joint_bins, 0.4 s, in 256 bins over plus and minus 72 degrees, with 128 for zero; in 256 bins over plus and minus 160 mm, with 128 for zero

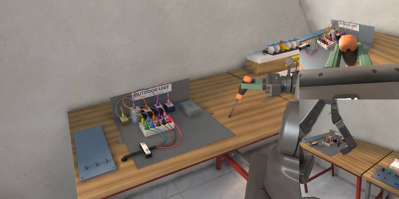R joints 96 51 97 80 91 -148, 228 -386 945, 100 5 -7, 5 -100 -1, 33. Torso joints 438. Base. Camera 168 496 1333, 43 -78 -46, -89 -44 -10

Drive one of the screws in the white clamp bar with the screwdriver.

119 108 131 108 98 151 68 128 128 128 128
